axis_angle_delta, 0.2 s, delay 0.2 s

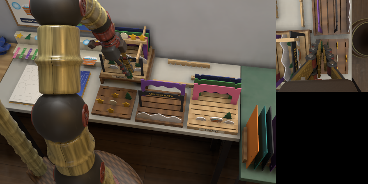R 458 283 187, 19 -18 -97, -83 -55 -6, 2. Base. Camera -62 -368 1172, 39 45 -81, 70 -71 -6

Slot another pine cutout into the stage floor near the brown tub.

position: 4.5 -9.8 1.3; rotation: 0.57 0.82 0.02 3.2; gripper: 0.0
base: 0.0 0.0 0.0
